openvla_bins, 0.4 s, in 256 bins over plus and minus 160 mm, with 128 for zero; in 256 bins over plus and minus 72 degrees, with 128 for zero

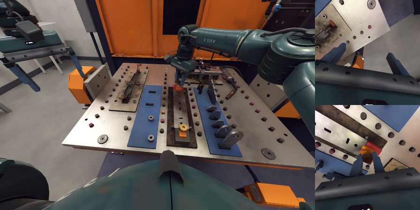R 116 -121 550, -1 71 71, -61 -56 56, 26. L -303 -79 327, 0 71 70, -78 44 -45, 110. Base. Head 5 45. Camera 381, 0 -71 -71

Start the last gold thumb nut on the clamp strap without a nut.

128 133 133 128 128 128 0 128 128 128 128 128 128 255 128 128 128 128 128
